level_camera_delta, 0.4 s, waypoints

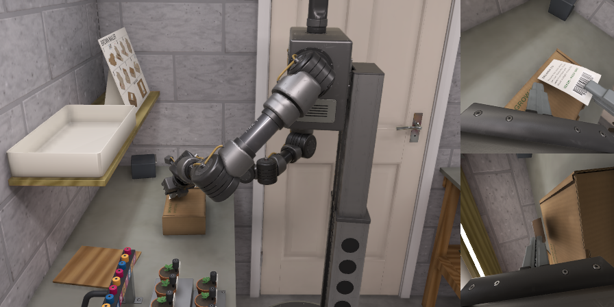R -133 733 1529, -94 31 13, 31 95 1, 0. L -208 744 1459, -34 74 57, 86 0 52, 0. Camera 871, 0 37 93, 100 -1 0

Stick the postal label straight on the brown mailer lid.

R512536500500500500500 L510510540500502500501
